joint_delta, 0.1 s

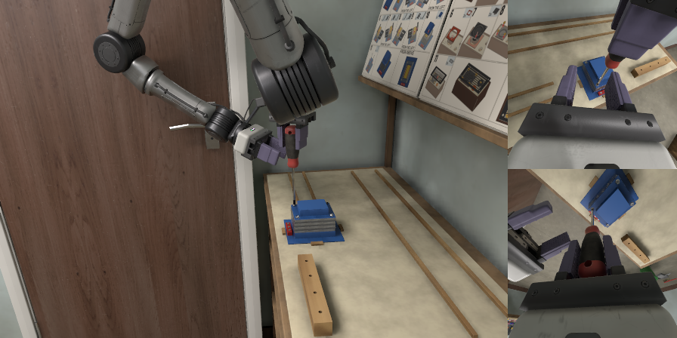R joints 24 -6 -80 82 23 -93 32, 266 158 230, 0 0 -100, 74 -67 0, 33. L joints -35 25 -14 97 -43 19 49, 242 215 186, 75 -55 -36, -59 -81 0, 45. Torso joints 691. Base. Camera 70 -701 489, 11 93 -34, 99 -14 -5

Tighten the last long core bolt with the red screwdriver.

R438486575500424482726467 L501500500500500500500500 B500500500
